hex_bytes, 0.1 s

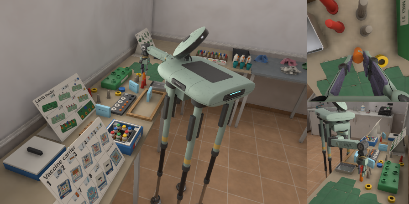R -30 865 1918, 0 100 0, -84 0 54, 29. Base. Camera 949, 3 53 85, 100 -7 0

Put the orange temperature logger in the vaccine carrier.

80080073F800800800CD9800800800
